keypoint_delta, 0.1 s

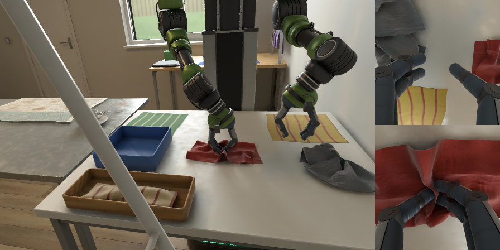R 89 434 716, 0 100 0, -98 0 20, 0, tips 0 -13 144, 12 4 146, -12 2 146. L 302 346 640, 0 100 1, -97 0 22, 34, tips 0 26 145, 12 -25 147, -12 -25 147. Base. Camera 451, -3 42 91, 100 7 0

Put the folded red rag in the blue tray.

R500504501500499500500499500t500523488i500482490m500483490 L500500500504500499495500501t500500501i500499500m500500500 B500500500
